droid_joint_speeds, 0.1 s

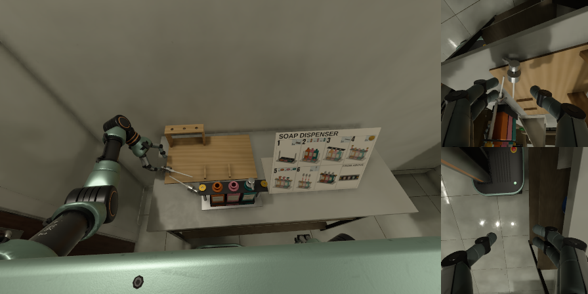R joints -58 31 134 17 -72 22, 129 -303 853, 0 0 -100, 100 0 0, 60, tips 0 -39 145, 12 38 146, -12 38 146. L joints 32 14 54 39 -102 152, 525 257 884, -19 -47 -86, 93 -37 -1, 52, tips 0 35 145, 12 -34 146, -12 -34 147. Torso joints 830. Base. Camera 123 -4 1580, 56 -3 -83, -5 -100 0

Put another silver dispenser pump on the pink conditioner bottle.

[0.00, 0.00, 0.00, 0.00, 0.00, 0.00, 0.52, 0.000, 0.000, 0.000, 0.000, 0.000, 0.000, 0.000, 0.000, 0.000, 0.04, 0.03, -0.12, 0.01, 0.06, -0.03, 0.59, 0.000, 0.000, 0.000, 0.000, 0.000, 0.000, 0.000, 0.000, 0.000, 0.000, 0.000, 0.000, 0.00]
